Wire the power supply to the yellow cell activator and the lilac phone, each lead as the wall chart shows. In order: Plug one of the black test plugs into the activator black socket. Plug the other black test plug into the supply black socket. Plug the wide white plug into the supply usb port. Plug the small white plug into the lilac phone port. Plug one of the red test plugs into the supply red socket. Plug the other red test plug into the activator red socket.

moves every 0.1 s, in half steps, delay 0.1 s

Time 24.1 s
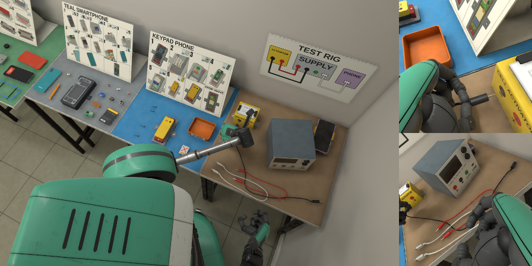C563 R541754300460548578591519536013t517527606i518567607m506543574r490540567l479539560e495744181 L536786399534588535589483457000t518462607i520447608m506455566r490459559l479459553e463747343

L505500509
L505498512
L504498511
Lt500496498i500504498m500501501
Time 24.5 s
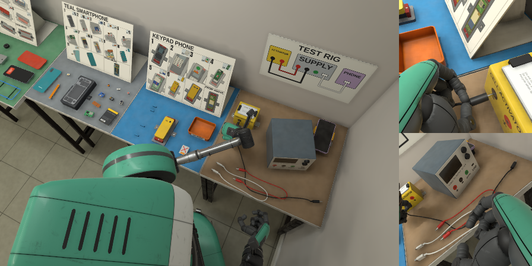C563 R541754300460548578591519536013t517527606i518567607m506543574r490540567l479539560e495744181 L538786401535586538589483457000t518462607i520447608m506455566r490459559l479459553e464746343

Lm500501500r500499499
hold
hold
hold
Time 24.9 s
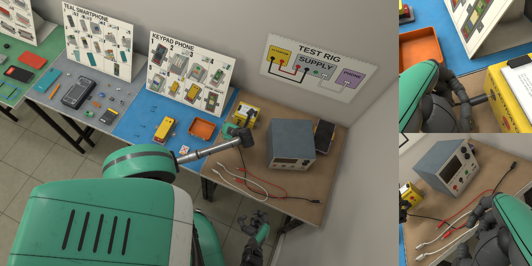C563 R541754300460548578591519536013t517527606i518567607m506543574r490540567l479539560e495744181 L538786401535586538589483457000t517462606i519447608m507456566r490458559l479459553e464746343

Lr500501501
L504498506m500500501
L505498512l500500501
L508496520
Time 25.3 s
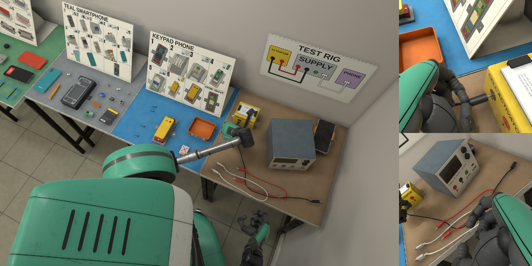C563 R541754300460548578591519536013t517527606i518567607m506543574r490540567l479539560e495744181 L538786401535586538589483457000t517462606i519447608m507456566r490459559l479459553e464746343

L510498525
L514496531t501495498i501505498
L515496537501500498500t501494497i501506497m500499499r500499499l500500499e516490521
L518496540
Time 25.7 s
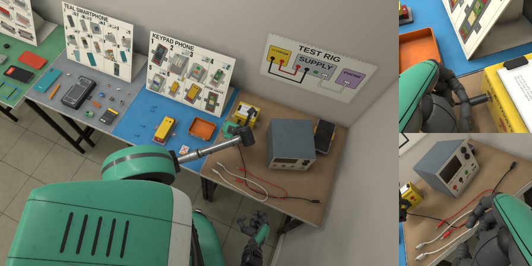C563 R540754299460548578591519536013t517527606i518567607m506543574r490540567l479539560e495744181 L538786403535586538589483457000t517462606i519447608m507456567r490459560l478459554e466746344

L515498534t501493497i501507497m500499497r500499498l500499498
hold
L510498525i501507498m500500498r499499498l500499498
L506500514
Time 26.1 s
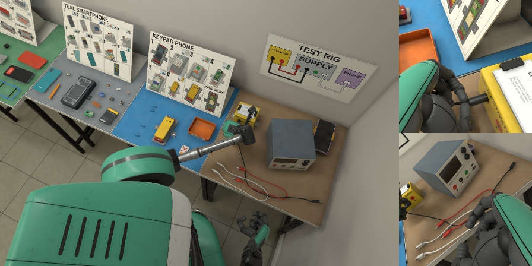C563 R540754299460548578591519536013t517527606i518567607m506543574r490540567l479539560e495744181 L539785404535586538589483457000t517462606i519447607m507455564r490458558l478458552e466745345

L502502505
L500502500498500499500
L501502498497500501500
L500502500
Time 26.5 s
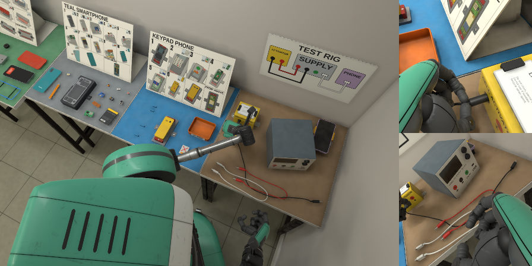C563 R541754300460548578591519536013t517527606i518567607m506543574r490540567l479539560e495744181 L539785403535585538589482457000t517462606i519447607m507455563r489457557l478458551e465746345

L500502500
hold
Lm500500499r500500499
Lt501497498i501501498m500500502r500501501l501501501
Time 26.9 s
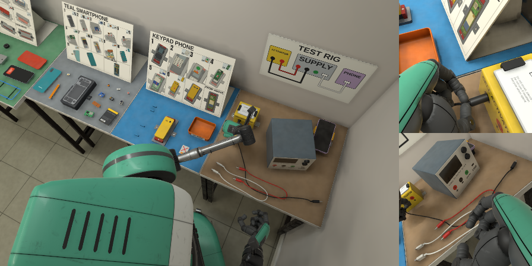C563 R541754300460548578591519536013t517527606i518567607m506543574r490540567l479539560e495744181 L539785403535586538589483457000t517462606i519447608m507455563r489457556l478458551e466746345

Lt500504500i499493499m500502504r500502506l501503503
Lt500510500i498487500m500501509r500501506l500501505
Lt500511501i498487501m500500506r500501504l500501504
Lm500500505r500500502
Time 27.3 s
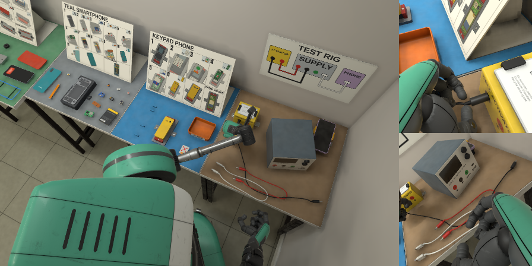C563 R541754300460548578591519536013t517527606i518567607m506543574r490540567l479539560e495744181 L539786403535586538589483457006t517469606i518438607m507457570r490459562l478460555e466746345

Lt500502500i500498500m499500504r500500502l500500502
Lr500500502
Lr500500502l501500502
hold
L499496497r500501501
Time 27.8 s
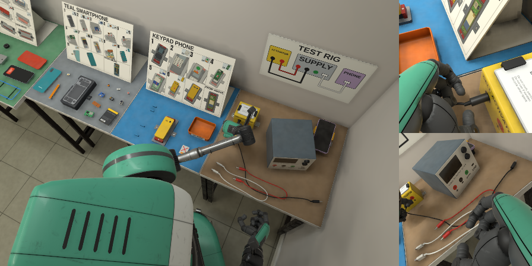C563 R541754300460548578591519536013t517527606i518567607m506543574r490540567l479539560e495744181 L539786403535586538589483457012t517473606i518433608m506457574r490459565l478460558e465746345

L491482487r500501501l500500501
L484464479
L496446494l500501501
L513438515
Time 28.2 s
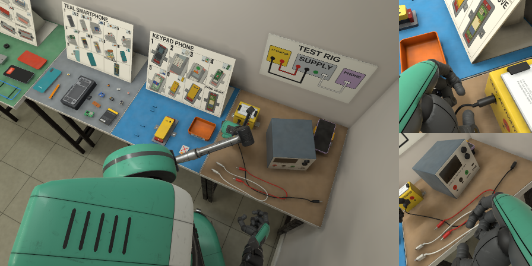C563 R541754300460548578591519536013t517527606i518567607m506543574r490540567l479539560e495744181 L537780400535586537589483457012t517473606i518433608m506457575r490460566l478460559e463746344

L514456518
L506484510
hold
hold
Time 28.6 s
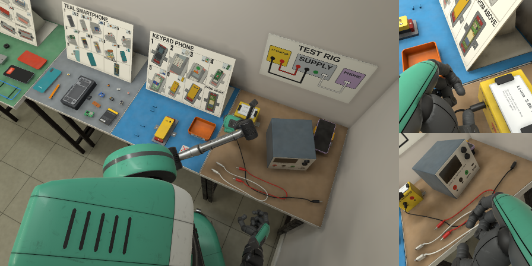C563 R541754300460548578591519536013t517527606i518567607m506543574r490540567l479539560e495744181 L539773403535586537589483457012t517473606i518433608m506457575r490460566l478461560e467745346

hold
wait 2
L499500502
hold
hold
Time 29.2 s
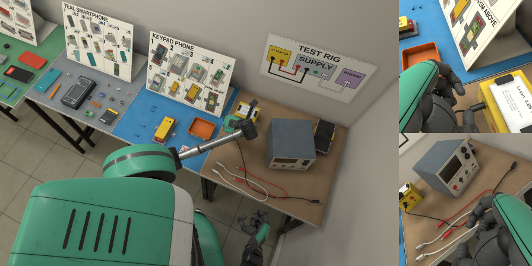C563 R541754300460548578591519536013t517527606i518567607m506543574r490540567l479539560e495744181 L539773403535586538589483457012t517473606i518433608m506457575r490460566l478461560e467745346

hold
B500500502
B500502509
B501503519
B502505530
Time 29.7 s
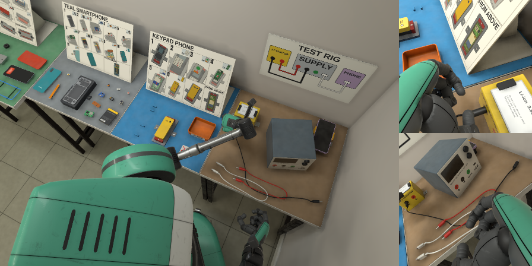C563 R540754302458548577591519537013t517527606i518567607m506543574r490540567l479539560e496744182 L536773405534586538589483459012t517473606i518433608m506457575r490460566l478461560e466745347

B502507540
B502509548
B502509556
B502511564
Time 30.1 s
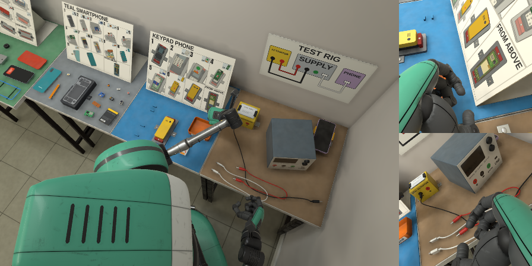C563 R535754314449548571585519548013t517527606i518567607m506543574r490540567l479539560e505744188 L518773416529586542594483470012t517473606i518433608m506457575r490460566l478461560e456745349

B502512571
B503513576
B503513579
B503514581
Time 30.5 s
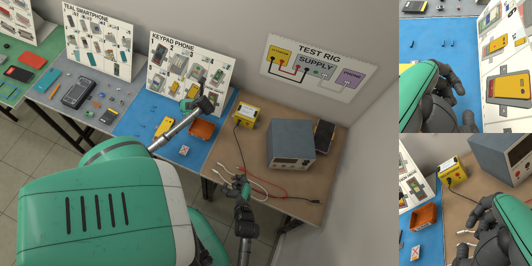C563 R522754333435548559573519566013t517527606i518567607m506543574r490540567l479539560e519744203 L483773429520586547598483491012t517473606i518433608m506457575r490460566l478461560e439745350

B503514581
B503513580
B502513579
B502513576
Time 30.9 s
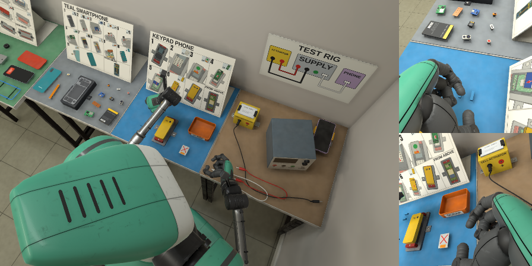C563 R503754350423548541555519581013t517527606i518567607m506543574r490540567l479539560e532744223 L443773434508586551597483515012t517473606i518433608m506457575r490460566l478461560e418745347

B503512570
B503511564
B502510557
B502508549
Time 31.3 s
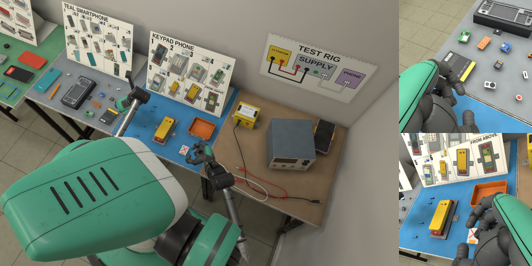C563 R484754361416548525537519591013t517527606i518567607m506543574r490540567l479539560e538744243 L408773431497586551592483534012t517473606i518433608m506457575r490460566l478461560e401745340

B502506540
B501505530
B501503520
hold
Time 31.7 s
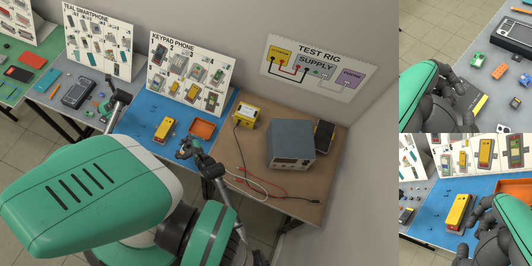C563 R473754365414548515527519594013t517527606i518567607m506543574r490540567l479539560e540744255 L390773426492586551588483544012t517473606i518433608m506457575r490460566l478461560e392745334

hold
hold
hold
hold
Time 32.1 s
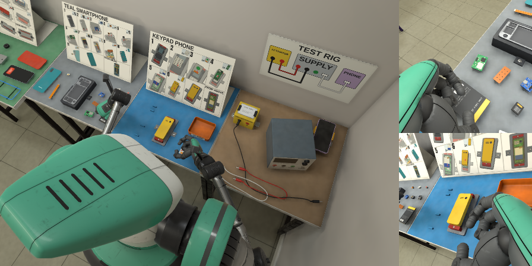C563 R473754365413548515527519594013t517527606i518567607m506543574r490540567l479539560e540744257 L389773425491586551588483545012t517473606i518433608m506457575r490460566l478461560e391745333

R519502498500510496500t500501500i500499500
R541506498499522493500r500500499
R557506497500530491500t500503499i500497499m500500498r500500498l500500499
R564508496499534488500t500500501i499500500m500501500r500500499l499500500
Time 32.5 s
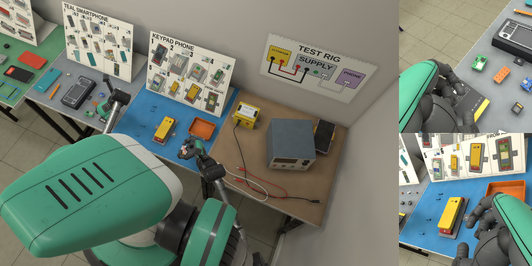C563 R479755365417551523537518591012t517528606i518566607m506543574r490540566l479539560e539744253 L389773425491586550588483545012t517473606i518433608m506457575r490460566l478461560e391745333

R565508494497536487500t500502500i500498500m500500499l500500499
R564508496497538487500t500501501i500499501m500500501r500500501l500500501
R566510497497538487500t500501500i500498500l501500500
R568510498495536487500t501503499i501496499m500500499r500501498l500500499
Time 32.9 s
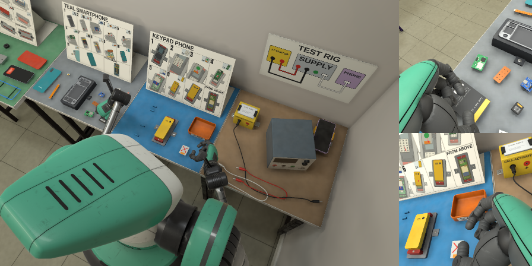C563 R494757365431558543561515578009t517530606i518565608m506543574r490540566l479539559e532743243 L389773425491586551588483545012t517473606i518433608m506457575r490460566l478461560e391745333

R567508495495536488500t500500499i500499500m500500501r500501500l500499500
R568506493495538488500t500500501m500500501r500500501l500500501
R569504491493538488500t500499501l500500501e456504490
R570504490493538488500
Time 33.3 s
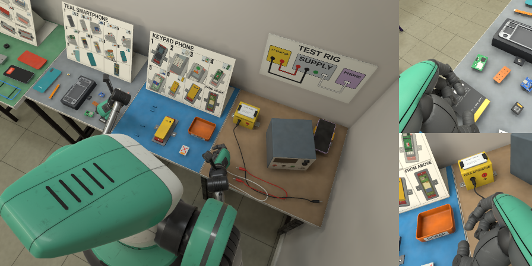C563 R509759364450565557581512558008t518531606i518563608m506543574r490540566l479539560e522744238 L389773425491586551588483545012t517473606i518433608m506457575r490460566l478461560e391745333

R568502489493536488500
R569500487493536488500e466506506
R570498485491536487500e496504509
R571498482491536487500e505506513
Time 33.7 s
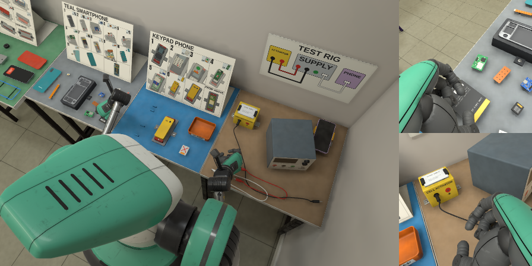C563 R525759361472571564594507534008t518530607i518564608m506543574r490540566l479539560e515745238 L389773425491586551588483545012t517473606i518433608m506457575r490460566l478461560e391745333

R572496480491536487500e496506518
R572494480488536488500e500508522
R571492477488536488500e514506525
R572492475488536488500e518508527
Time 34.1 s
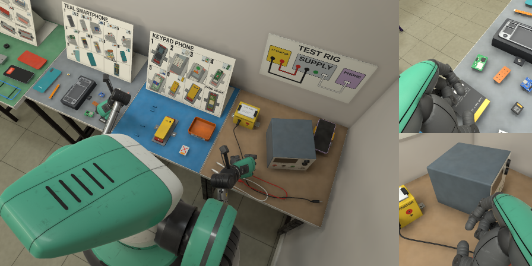C563 R541758357495578563600500508008t518530607i518564608m506543574r490540566l479539560e515746241 L389773425491586551588483545012t517473606i518433608m506457575r490460566l478461560e391745333

R572492475486536487500e509512531
R572490475486536488500e501512538
R572490475485536490500e511510541
R570490476487536491500e522508542
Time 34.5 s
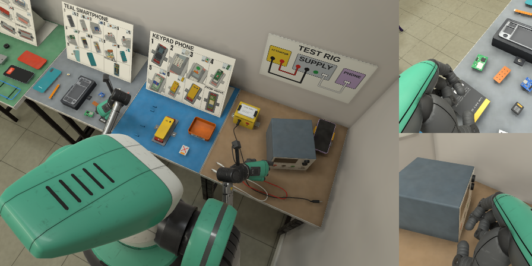C563 R557757351517583554598491482008t518530607i518564608m506543574r490540566l479539560e518748247 L389773425491586551588483545012t517473606i518433608m506457575r490460566l478461560e391745333

R570492476486536493500e519508543
R568494475485536495500e525504544
R562498474486536497500e525502544
R557500475487536498500
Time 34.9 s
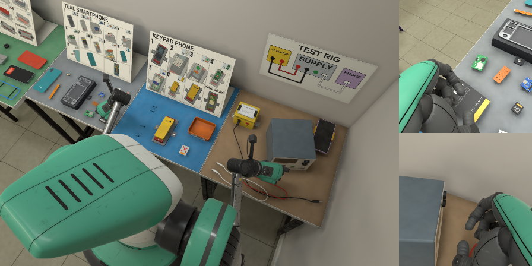C563 R572756345533586538590484458008t518530607i518564608m506543574r490540566l479539560e522749256 L389773425491586551588483545012t517473606i518433608m506457575r490460566l478461560e391745333

R553506475490538502500
R548510475491538505500
R544514475493538505500
R542516474496538507500
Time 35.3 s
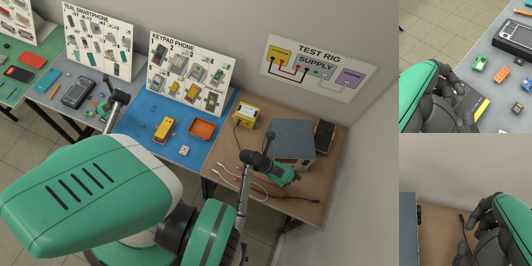C563 R584758338539589522575482437008t518530607i518564608m506543574r490540566l479539560e524750265 L389773425491586551588483545012t517473606i518433608m506457575r490460566l478461560e391745333

R537518474497536510500
R533520474499536511500
R530524475502536510500e508496533
R528526476504538511500e506496534
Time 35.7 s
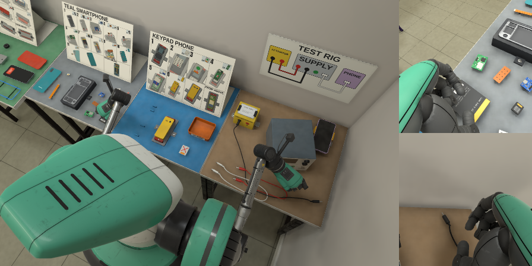C563 R591762332537592511556487419008t518530607i518564608m506543574r490540566l479539560e525749274 L389773425491586551588483545012t517473606i518433608m506457575r490460566l478461560e391745333

R526528475505536512500e495496538
R521528475508536511500e487496540
R522530473508536511500e489494537
R522530473508536511500e496492536
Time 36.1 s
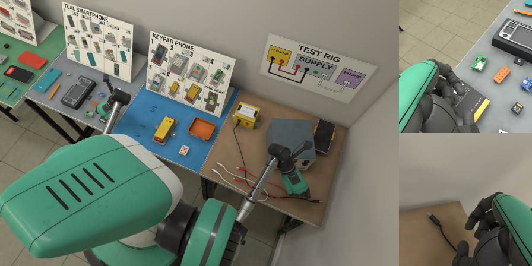C563 R596769327531595506533495406008t518530607i518564608m506543574r490540566l479539560e524748281 L389773425491586551588483545012t517473606i518433608m506457575r490460566l478461560e391745333

R521530475509536509500e501490534
R521530475510536507500e506492529
R526536475510534507500
R528540478508530506500
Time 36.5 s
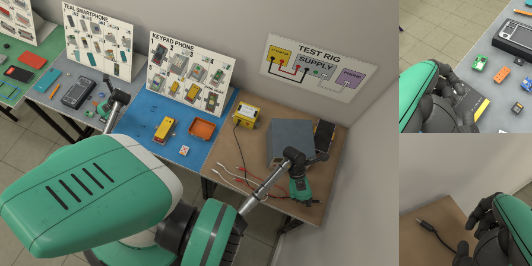C563 R601776321526596505507503400008t518530607i518564608m506543574r490540566l479539560e524747288 L389773425491586551588483545012t517473606i518433608m506457575r490460566l478461560e391745333

R525538486505518503500
R519532494
R510518498
hold
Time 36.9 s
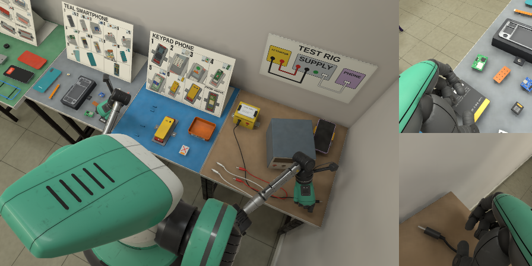C563 R606783319524597505496507400008t518530607i518564608m506543574r490540566l479539560e527745291 L390773425491586551588483545012t517473606i518433608m506457575r490460566l478461560e391745333

hold
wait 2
R517522502502502501500
R533542505
R530542503
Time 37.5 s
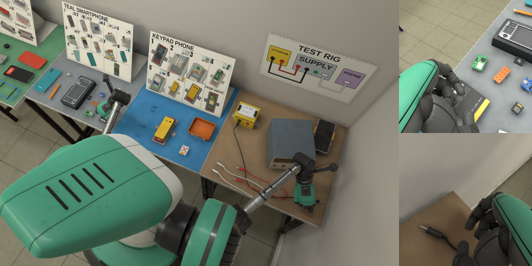C563 R607785319524597506495507400008t518530607i518564608m506543574r490540566l479539560e528745292 L389773425491586551588483545012t517473606i518433608m506457575r490460566l478461560e391745333

R517532502
R506524501
R502518501
R500512500
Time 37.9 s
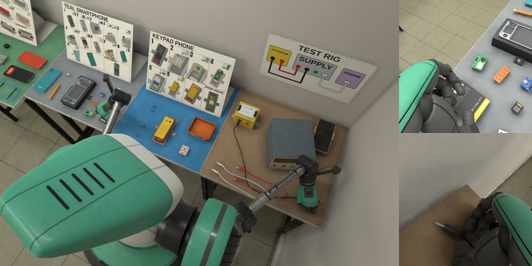C563 R612793320524597506495507400008t518530607i518564608m506543574r490540566l479539560e532743293 L390773425491586551588483545012t517473606i518433608m506457575r490460566l478461560e391745333

hold
hold
R502502501t500503500i500498501
Rt500505500i501496501
hold
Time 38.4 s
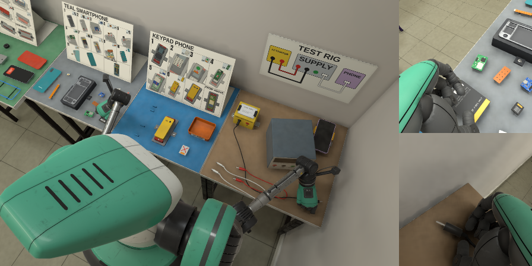C563 R612794320524597506495507400006t518532607i518562607m506543574r490540566l479539560e532743293 L389773425491586551588483545012t517473606i518433608m506457575r490460566l478461560e391745333

Rt500503500i501496501
Ri500496501
Rt500501500i500496501
Rt500502500i500495500
